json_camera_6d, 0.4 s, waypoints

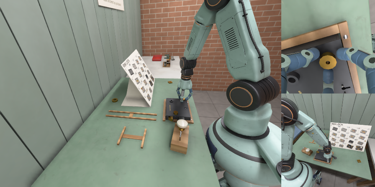R 292 36 869, 5 87 49, 52 40 -75, 32, tips 0 -24 146, 20 12 146, -21 12 146. Base. Camera 524, -6 -87 -49
{"arm": {"position": [0.292, 0.036, 0.869], "rotation": [0.850, -0.297, 0.435, 0.524, 0.396, -0.754], "gripper": 0.032, "thumb": [0.000, -0.024, 0.146], "index": [0.020, 0.012, 0.146], "middle": [-0.021, 0.012, 0.146]}, "base": [0.000, 0.000, 0.000]}

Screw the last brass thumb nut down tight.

{"arm": {"position": [0.292, 0.036, 0.869], "rotation": [0.152, -0.495, 0.856, 0.987, 0.032, -0.157], "gripper": 0.033, "thumb": [0.000, -0.024, 0.146], "index": [0.020, 0.012, 0.146], "middle": [-0.021, 0.012, 0.146]}, "base": [0.000, 0.000, 0.000]}
